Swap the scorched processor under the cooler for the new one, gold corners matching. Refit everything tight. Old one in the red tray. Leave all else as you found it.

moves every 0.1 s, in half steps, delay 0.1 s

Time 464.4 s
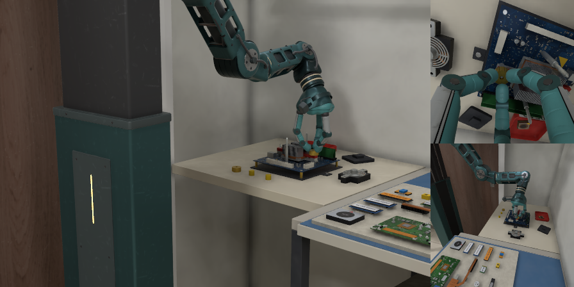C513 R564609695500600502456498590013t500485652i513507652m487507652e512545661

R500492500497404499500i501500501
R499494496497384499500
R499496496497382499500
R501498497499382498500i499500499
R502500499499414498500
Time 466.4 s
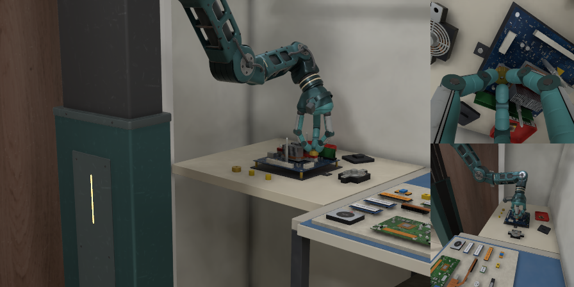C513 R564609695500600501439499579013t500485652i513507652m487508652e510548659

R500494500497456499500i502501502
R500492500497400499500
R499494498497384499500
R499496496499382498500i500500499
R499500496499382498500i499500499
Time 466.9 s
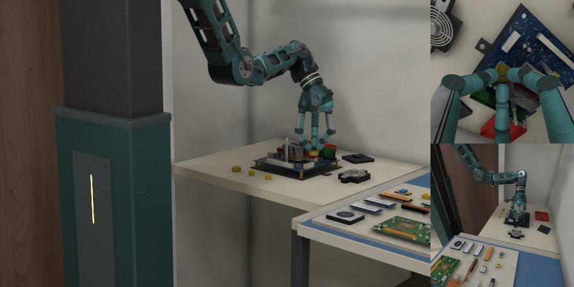C513 R564607696499600500416499554014t500485652i514508654m487508653e506551655

R501506497500384500500
R502510499500388500500
R502512499501444497500
R500510500501532497500
R499512498500592500500
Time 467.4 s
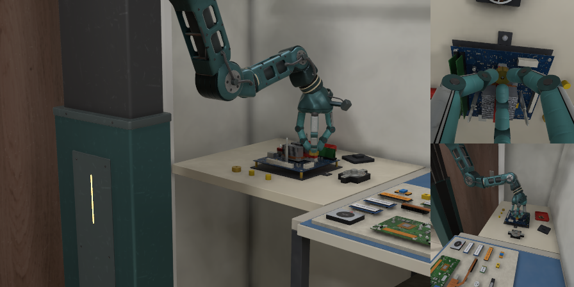C513 R564608695500600500406500465014t500485652i514508653m487508653e500557644

R500512500499614503500
R500512500499620503500
R500510500498622501500
R500510500498622501500t500499501i499499500
R500506500498622501500
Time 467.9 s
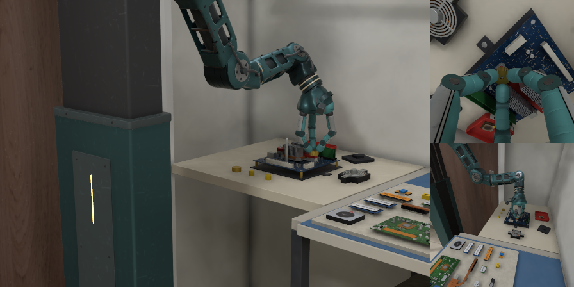C513 R564609695500600502413499549014t500485652i514508652m487508652e506551655

R500502500496576501500
R500494500496484501500
R499490498498414501500
R499492496497386499500
R499496496499382498500
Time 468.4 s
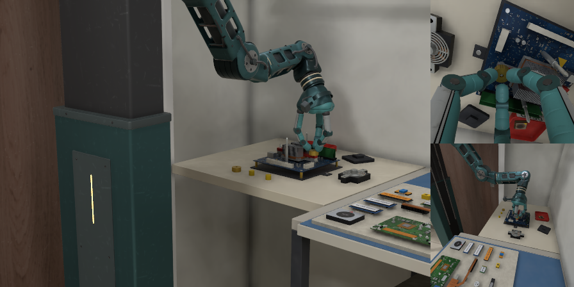C513 R564608696499600501435499576014t500484653i513508653m487508653e509548658

R499500498499382498500t500501500
R501504497499382498500
R502510499499386498500
R502512499499422498500
R501512497500506500500
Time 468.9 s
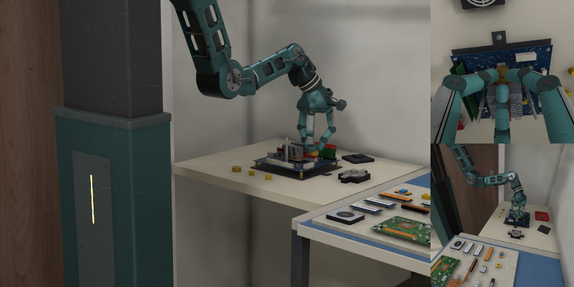C513 R564608695500600500403500476013t500485653i513507652m487508653e500556645

R499514498501578502500i501500500
R498514501501610502500
R500512500498620501500t500499499
R500512500498622501500
R500512500498622501500i501501502
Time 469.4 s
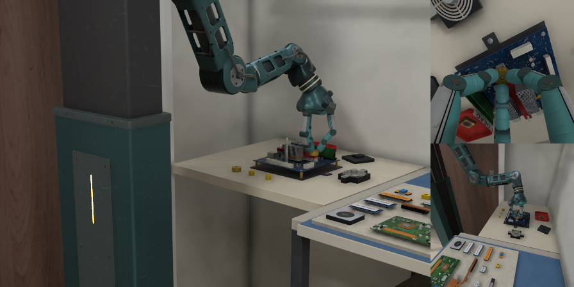C513 R564609695500600501406499533013t500485653i513507651m487508653e504553651

R500508500498620501500
R500504500496598501500
R502498499496514499500i502501502
R500492500497430499500t500501501
R499492496497390499500
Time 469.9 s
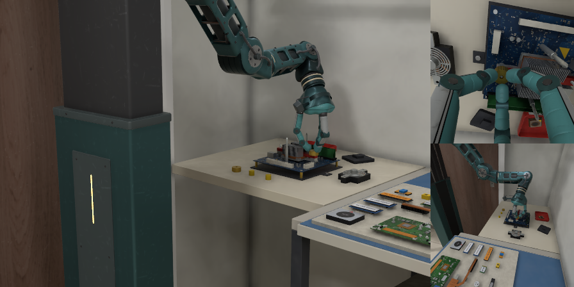C513 R564608695500600501455499589014t500484652i513508653m487508653e512545661

R498494494497382499500
R499498496499382498500i499500500
R501502497499384498500i499499499
R502508499500386500500
R502512499500402500500
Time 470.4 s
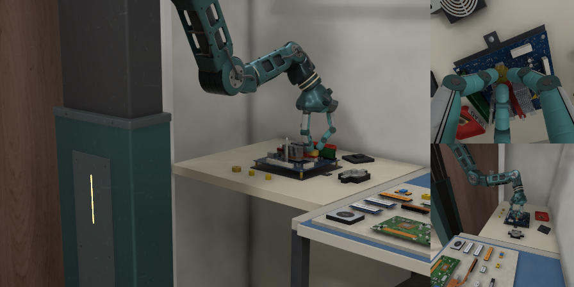C513 R563608695500600500400500503014t500485653i514508653m487508653e501555648

R502512499499480498500
R500514500500562500500
R500516500500604500500
R500514500500616500500t500499500
R500514500498620501500
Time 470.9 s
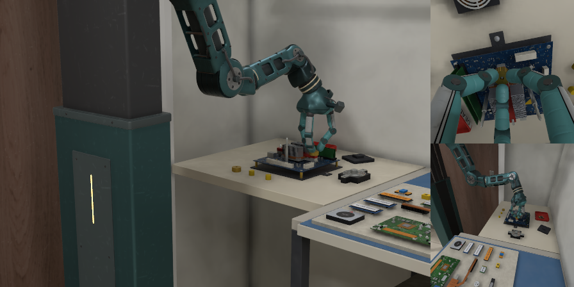C513 R564609695500600501400500505013t500485653i513507652m487508653e502555648

R501514502499622503500i501500501
R501510502498622501500t500499500
R500506500498616501500i501500502
R500500500498542501500
R499492498496448499500
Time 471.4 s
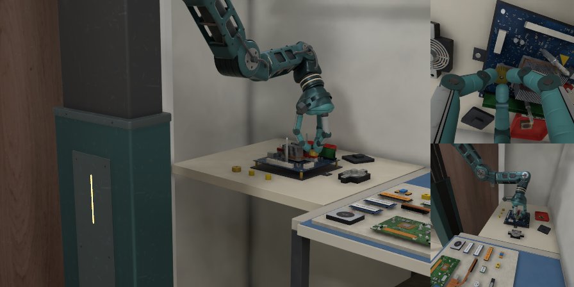C513 R564609695500600502458498591014t500484652i513508652m487507653e513545662

R499490498497396499500t500501500
R499494496497384499500
R499498496499382498500i499500499
R501500497499386498500
R504500499499422498500
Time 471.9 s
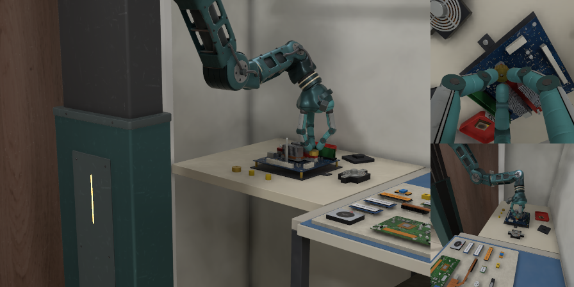C513 R563607695499600500405499531014t500485652i514508653m487508653e504553651

R502500499
hold
R500500500500500500500
hold
hold
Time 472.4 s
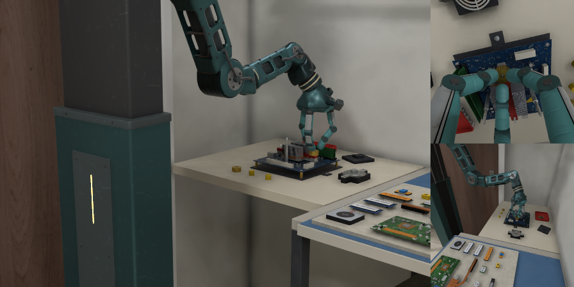C513 R564607695500600500400500497013t500485652i513508652m487508653e501556647

R497508499500454500500
R498514501500416500500
R499514498500472500500
R502514499500556500500
R500514500501602502500
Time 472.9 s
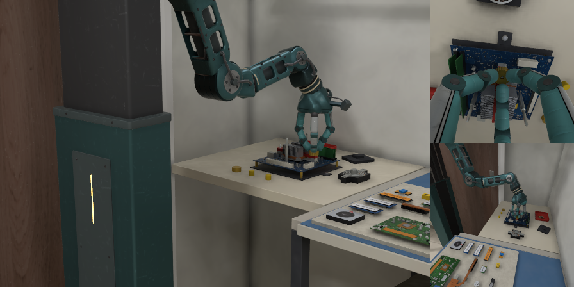C513 R564609695500600500405500468013t500485652i513507652m487508653e500557644

R501514502500616500500
R501514502498620501500
R500514500500620500500t500499501i500500501
R500510500500620500500
R500506500499618503500m500500499
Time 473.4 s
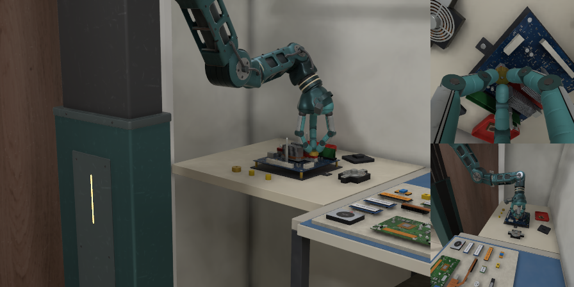C513 R564609695500600501416499555014t500485652i514508652m487508653e507550656

R500500500496552501500
R500492500498456501500t500499501
R497490499500400500500
R499494496499384498500m500500501
R499498496499382498500
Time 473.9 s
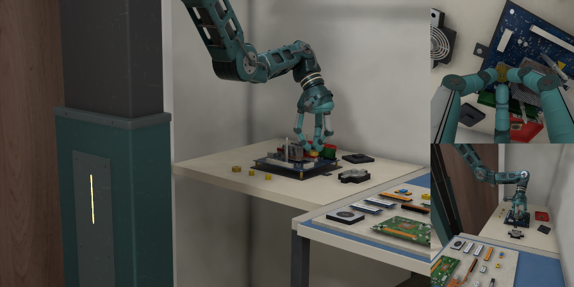C513 R564608696499600501429499571015t500484653i514508653m487508652e508549657

R501500497499382498500t500501499
R502506499499384498500
R502512499500388500500
R499512498500446500500
R499512498499534498500
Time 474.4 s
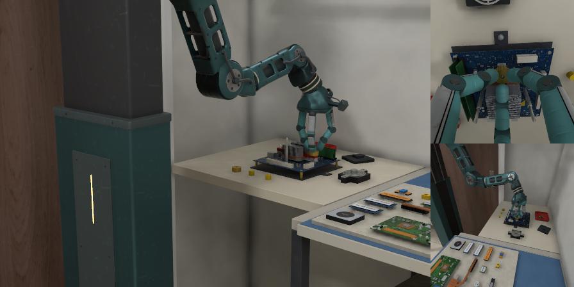C513 R564609695499600500405499470014t500485652i513508653m487508653e500557644

R499516498500592500500
R500514500500614500500
R501514502498620501500
R500512500498620501500
R497510499499622503500t500499501
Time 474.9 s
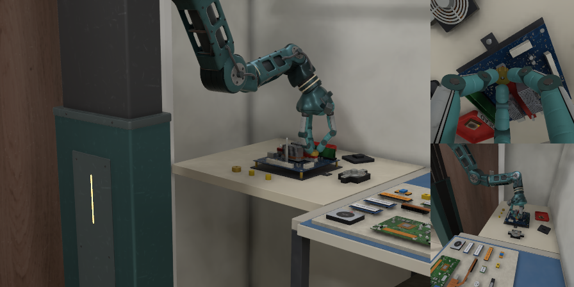C513 R564609695500600501408500539015t500485652i515509653m486508653e504553652

R497506499499622503500i497498499m501499499
R499500498496582501500
R497492497496502501500i495497498
R497488499498440501500
R497492499497416499500
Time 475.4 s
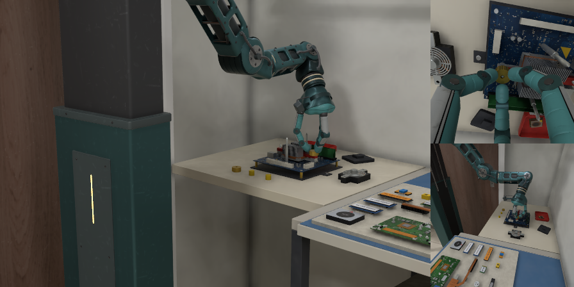C513 R564608695500600501456499590015t500484653i515508653m487508652e512545661

R499496496499430498500i500500499
R501500496499464498500i501501501
hold
Ri501501501
hold
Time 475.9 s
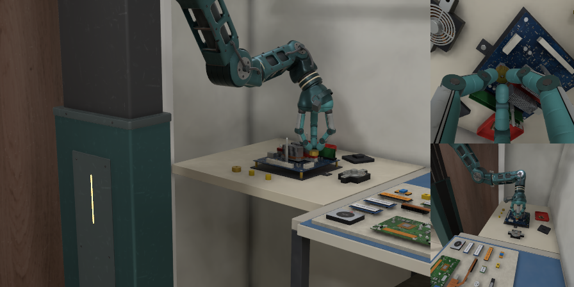C513 R564607695500600500420500559014t500484653i513508653m487508652e506551655

R498498501t500495500i504502500m496502501
Rt500493500i506504500m494504501
R500502500m494503500
R500508500
R500514500
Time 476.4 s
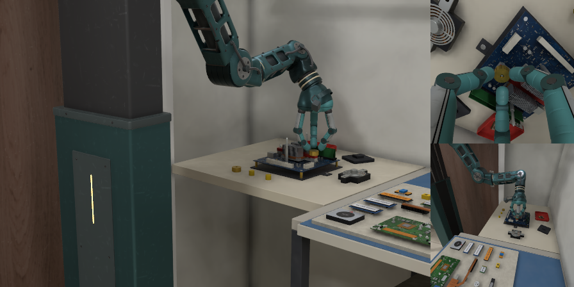C513 R564607695501600500420500560025t500478653i518510653m482510653e506551655

R500518500
R500514500
R500506500
hold
hold
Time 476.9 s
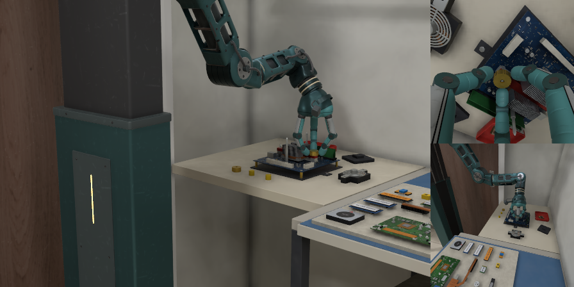C513 R564611695501600500420500560028t500477653i519511653m481511652e506551655

Rt500506499i495497499m504498500
hold
Rt500505500i495497500m504498500
Rt500501500i499499500m501500500
Rt500512494i484491491m516491491
Rt500525485i469482476m531482477
Rt500534476i460477462m540477463
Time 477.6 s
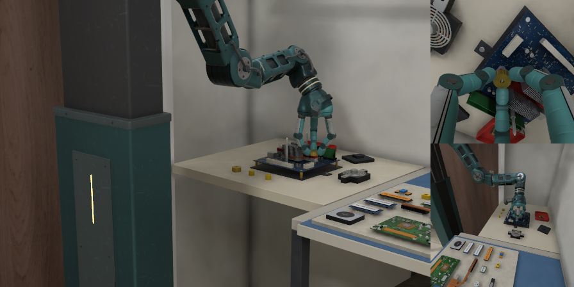C513 R564611695501600500420500560020t500482652i516509653m484509652e506551655

Rt500531479i462478466m537478467
R500498500501506502500
R500498500501518502500t500531479i461478464m539478465
R500498500500528500500t500529481i463478467m537479468
R500498500500532500500
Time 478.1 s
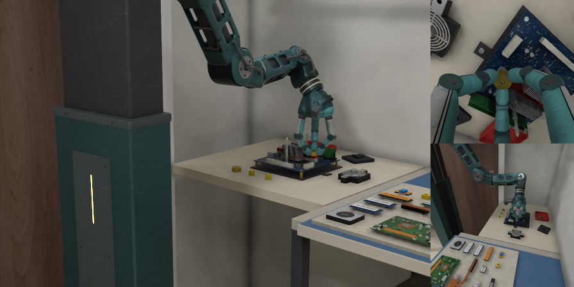C513 R564611695500600500424499565017t500484651i515509651m485509651e507550656

R499498503500532500500t500531479i461478464m539478465
R501498502500530500500
R501498502500522500500
R501498502500512500500
hold
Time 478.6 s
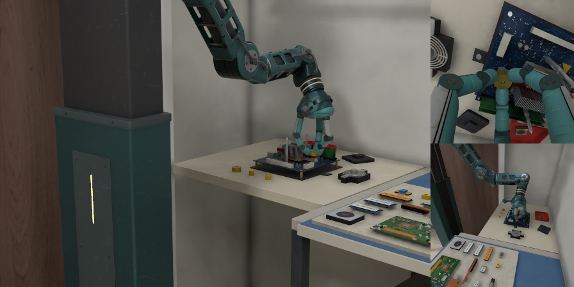C513 R564611695500600500443499582017t500484651i515509651m485509651e511547660

hold
Rt500525484i466481473m533481474
R501500502t500510495i485492492m514492492
Rt500499500i500500501m500500501
R500498500t500499500i501500500m499500500
R500486500t500499500i501500500m499501500
R500476500i500500499
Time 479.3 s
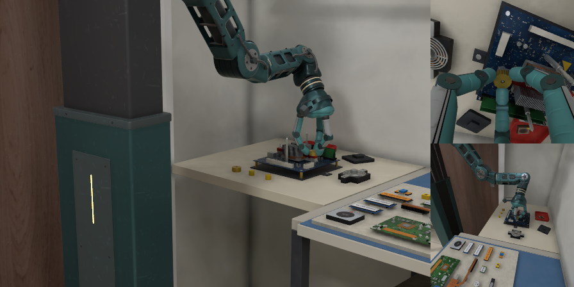C513 R564611695500600501445499583022t500482651i517510653m483510652e511547660

R498480501
Rt500499500i501501500m499501500
Rt500497500i502501500
Rt500497501m498501500
R500496500t500496501i503502500m497502500
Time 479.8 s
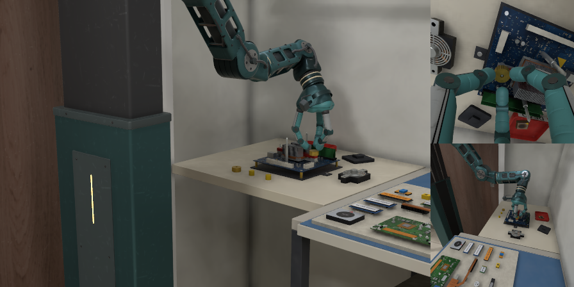C513 R564607695500600500445500583023t500481651i518510652m482510652e511547660

R496474499500496500500t500495501i504502501m496502501
R485456501500490500500
R448460503500470500500i502501500
R409478506500448500500
R387506505498436501500
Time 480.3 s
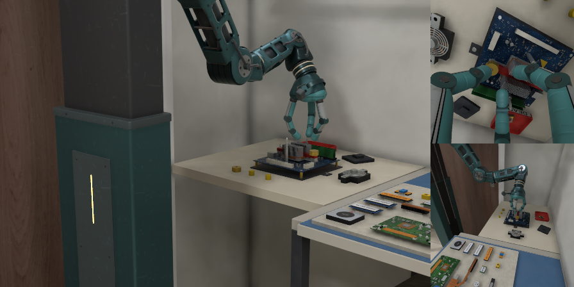C513 R556600695500600501432499574033t500475652i522512653m478512653e506550658

R382530507500432500500
R384542506500430500500
R386546505501432502500
R392548505501436502500
R405548505501444502500
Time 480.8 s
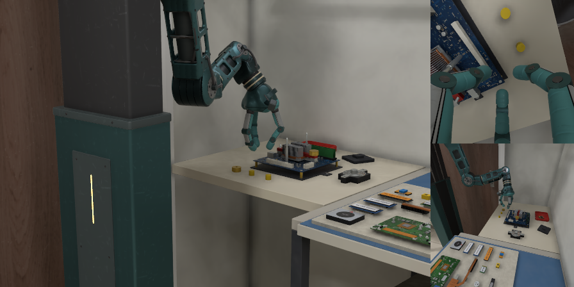C513 R525609697500600500402500519034t500475653i522513652m478512653e486560641

R434546504501462502500
R463540504501478502500
R485524501
R496508501502498499500
hold
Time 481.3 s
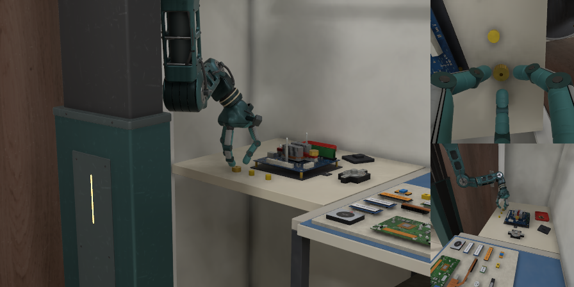C513 R512618698500600499400500493034t500475653i522513652m478512653e480562632

hold
R502508499
R504518501
R503520501
R501518502
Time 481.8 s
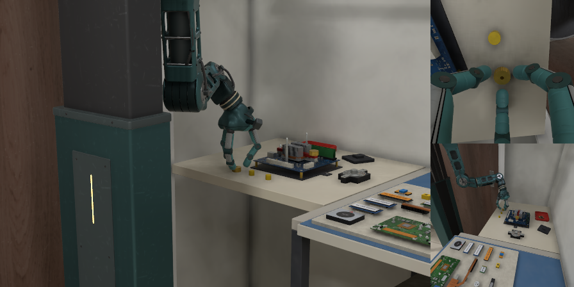C513 R512621698500600500400500493034t500475653i522513652m478512653e480562632

hold
R500502500
R500500500
hold
Rt500503500i498499500m503498500
R500502500t500505500i496498500m505497500
Rt500505500
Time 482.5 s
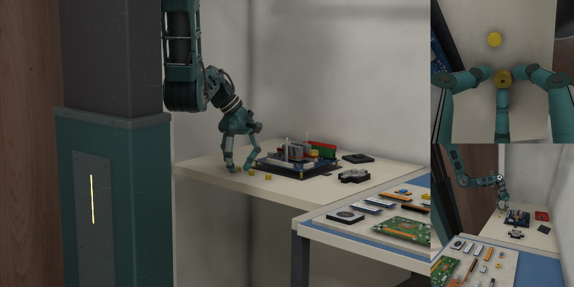C513 R512622698500600500400500493033t500475652i522512652m479512653e480562632

Rt500505500i496498500m505497500
Rt500505500i496498500m504498500
Ri496498500
Rt500502499i498499499m504498498
Rt500505497i494496496m508495496
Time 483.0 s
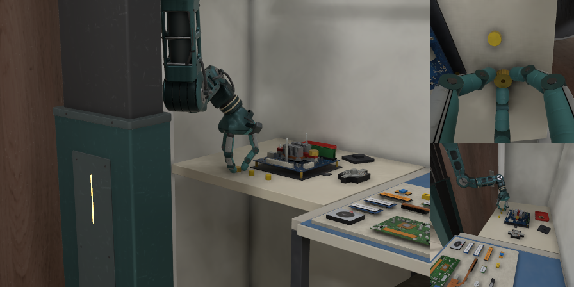C513 R512622698500600500400500493021t500481653i517510653m484509653e480562632

Rt500508496i490494495m511494494
R500498500i491495495
R503484501i491495496
R510468505500498500500
R534456520500494500500
R561448536500490500500
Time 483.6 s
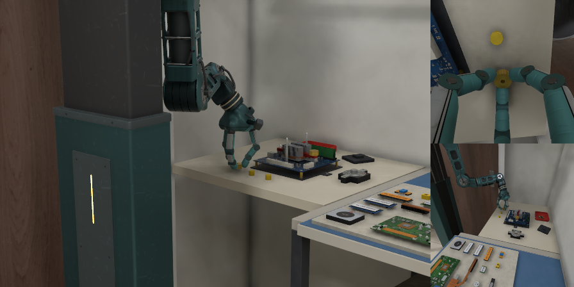C513 R513619698500600500400500492019t500482652i517510652m485509652e481562633

R584446547500488500500
R597448554500486500500
R597456554500484500500
R588466548500486500500
R560492532500490500500
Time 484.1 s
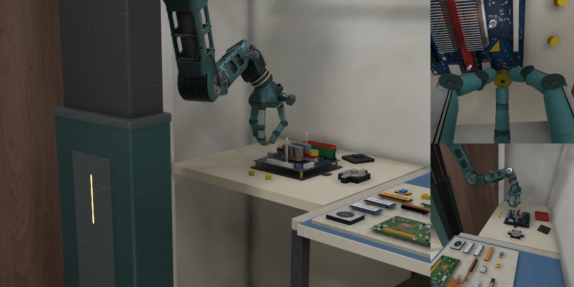C513 R535606711499600500402499480019t500482652i517510652m485509652e490557648

R531514517
R508516506
R501504502501500497500
hold
hold
